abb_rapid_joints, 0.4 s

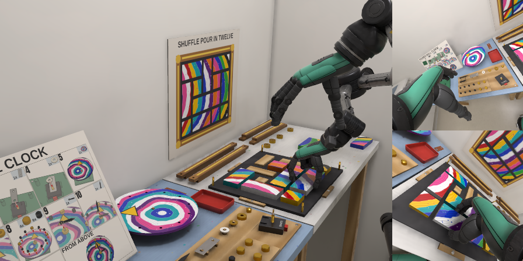R joints 79 42 -99 133 32 -98 110, 376 -86 32, -1 -1 -100, 96 -30 -1, 46, tips 16 15 125, 24 76 125, 6 76 125, -10 43 56, -22 42 51. L joints 41 79 8 132 85 -101 40, 377 309 336, 0 0 -100, -100 0 0, 96, tips 15 12 123, 21 -106 124, 4 -106 125, -13 -107 122, -28 -104 102. Torso joints 251. Base. Camera 364 1119 574, 26 -91 -32, -96 -28 1
T_ROB_R: MoveAbsJ [79.2,41.6,-99.3,133.1,32.0,-98.2,110.1], vmax, fine, tool0;
T_ROB_R: g_MoveTo 46.0;
T_ROB_R: Set_thumb [15.5,15.3,124.6];
T_ROB_R: Set_index [23.5,76.5,125.1];
T_ROB_R: Set_middle [6.2,76.2,124.9];
T_ROB_R: Set_ring [-9.9,43.4,55.6];
T_ROB_R: Set_little [-22.1,41.9,50.7];
T_ROB_L: MoveAbsJ [40.5,79.2,8.3,131.7,85.1,-101.0,40.0], vmax, fine, tool0;
T_ROB_L: g_MoveTo 96.0;
T_ROB_L: Set_thumb [15.0,12.0,123.1];
T_ROB_L: Set_index [21.1,-105.7,124.2];
T_ROB_L: Set_middle [4.0,-106.2,125.3];
T_ROB_L: Set_ring [-12.5,-106.9,121.5];
T_ROB_L: Set_little [-28.2,-104.4,102.2];
Set_torso [251.3];
Set_base [0.0,0.0,0.0];

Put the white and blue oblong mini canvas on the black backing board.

T_ROB_R: MoveAbsJ [79.7,41.7,-98.2,133.8,33.4,-99.1,109.7], vmax, fine, tool0;
T_ROB_R: g_MoveTo 51.9;
T_ROB_R: Set_thumb [15.8,13.1,124.6];
T_ROB_R: Set_index [23.5,80.3,125.1];
T_ROB_R: Set_middle [6.2,78.7,124.8];
T_ROB_R: Set_ring [-10.0,43.6,55.6];
T_ROB_R: Set_little [-21.5,42.1,51.3];
T_ROB_L: MoveAbsJ [40.5,79.1,8.4,131.7,85.1,-101.1,40.0], vmax, fine, tool0;
